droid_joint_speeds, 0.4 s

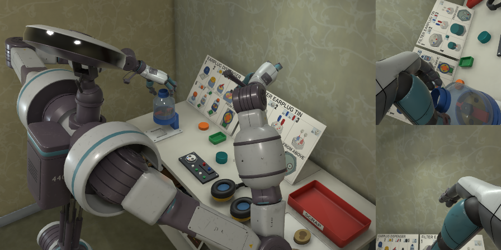R joints 56 34 -18 133 40 -71 71, 641 -70 561, 39 74 -55, 89 -15 43, 119, tips 21 -14 152, 30 130 154, 6 130 155. L joints 82 90 -80 113 83 -29 -26, 622 494 248, 35 17 -92, -70 70 -13, 64, tips 21 -16 153, 34 -100 155, 10 -100 155. Torso joints 535. Camera -253 -874 1193, 49 65 -58, 80 -60 0

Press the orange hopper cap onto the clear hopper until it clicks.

[0.00, 0.00, 0.00, -0.01, 0.00, 0.00, 0.00, 0.00, 0.000, 0.000, 0.000, 0.000, 0.000, 0.000, 0.000, 0.000, 0.000, 0.08, -0.04, 0.14, 0.11, -0.56, -0.26, 0.92, 0.44, 0.000, 0.000, 0.000, 0.000, 0.000, 0.000, 0.000, 0.000, 0.000, 0.000]
